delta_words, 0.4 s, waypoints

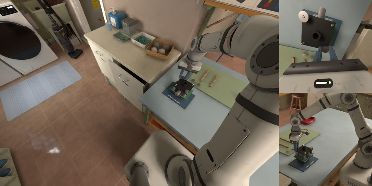R 281 496 432, 0 100 -1, -92 0 40, 23. Base. Camera 626, 0 85 53, 100 0 0

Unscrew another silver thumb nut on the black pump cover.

R right 0 cw 12 open 15 B500500500
